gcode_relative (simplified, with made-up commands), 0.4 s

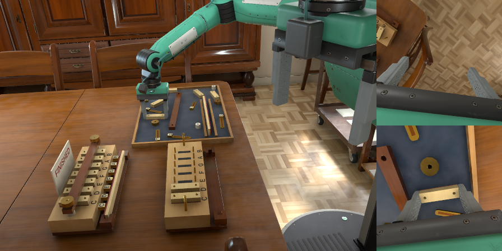R 653 -383 23, 0 0 -100, 98 -21 0, 67. L 483 399 388, 0 0 -100, -33 94 0, 110. Base. Camera 685 733 576, -12 -87 -48, -98 17 -6

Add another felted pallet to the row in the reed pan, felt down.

T1 G91 G1 X0.0 Y1.4 Z16.0 A0.0 B0.1 C-0.2 S57.3
